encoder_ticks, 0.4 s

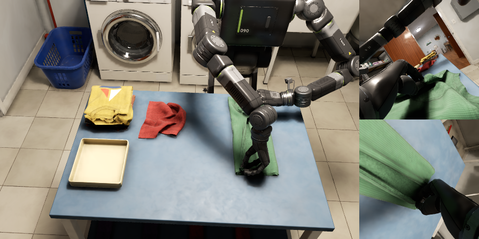R joints 94 -1 -120 46 -79 57 143, 623 -54 30, 17 -59 -79, 25 80 -55, 0, tips 12 42 123, 22 53 126, 2 55 126, -13 53 122, -28 56 110. L joints 30 45 -59 114 121 -30 -74, 316 -13 47, 0 -70 -71, -10 71 -70, 0, tips 18 -43 123, 22 -58 127, 5 -53 125, -13 -54 122, -29 -56 110. Torso joints 286. Base. Camera 1345 -282 1034, -69 -1 -73, -4 100 2
3118,2041,679,2568,1144,2702,3680,0,12,42,123,22,53,126,2,55,126,-13,53,122,-28,56,110,2389,2563,1374,3345,3429,1709,1207,0,18,-43,123,22,-58,127,5,-53,125,-13,-54,122,-29,-56,110,286,0,0,2048

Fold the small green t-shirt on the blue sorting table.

3107,2092,739,2612,1152,2655,3674,28,15,26,124,21,68,125,5,68,125,-13,68,122,-27,69,109,2465,2604,1313,3379,3359,1732,1319,28,15,-26,124,21,-68,125,4,-68,125,-13,-68,122,-27,-69,109,287,0,0,2048
